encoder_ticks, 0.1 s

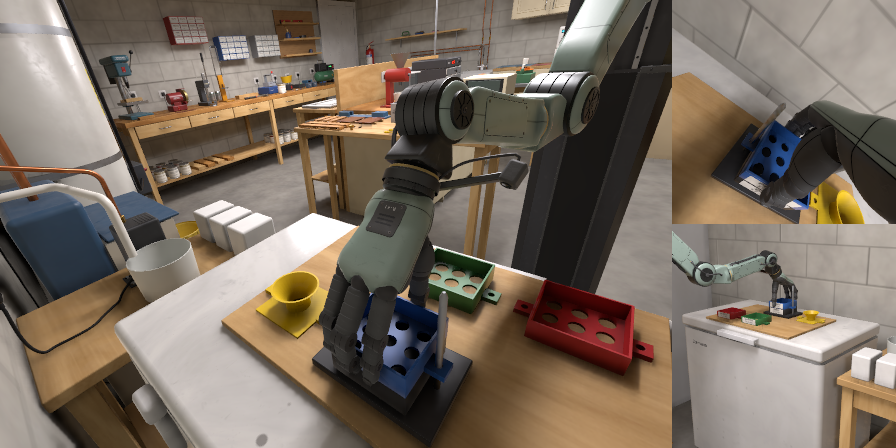R joints 21 38 66 9 -67 -14, 786 -222 79, 2 1 -100, 99 -15 2, 100, tips 19 -3 149, 27 116 151, 5 116 150, -16 116 145. Torso joints 697. Camera 1037 -111 373, -72 -51 -46, -53 84 -10
2289,2478,2795,2149,1291,1894,100,19,-3,149,27,116,151,5,116,150,-16,116,145,697

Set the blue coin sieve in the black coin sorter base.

2289,2477,2795,2149,1293,1895,101,20,-3,149,27,117,151,5,117,150,-16,117,145,697
